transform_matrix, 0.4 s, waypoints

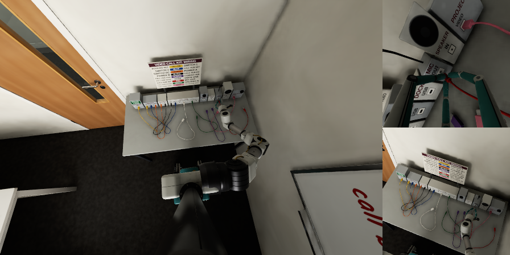R 721 -388 47, 85 -10 -52, -52 6 -85, 10, tips 0 -8 197, 11 5 198, -12 5 198. Base. Camera 32 -17 1202, 36 -4 -93, -13 -99 0
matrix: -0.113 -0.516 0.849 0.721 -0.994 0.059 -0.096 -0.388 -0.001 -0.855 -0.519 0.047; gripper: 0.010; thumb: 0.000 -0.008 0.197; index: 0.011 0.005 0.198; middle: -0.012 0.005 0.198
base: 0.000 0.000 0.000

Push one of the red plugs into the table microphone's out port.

matrix: -0.113 -0.516 0.849 0.738 -0.994 0.059 -0.096 -0.388 -0.001 -0.854 -0.519 0.048; gripper: 0.000; thumb: 0.000 -0.005 0.196; index: -0.003 0.001 0.193; middle: 0.002 0.002 0.193
base: 0.000 -0.001 0.000
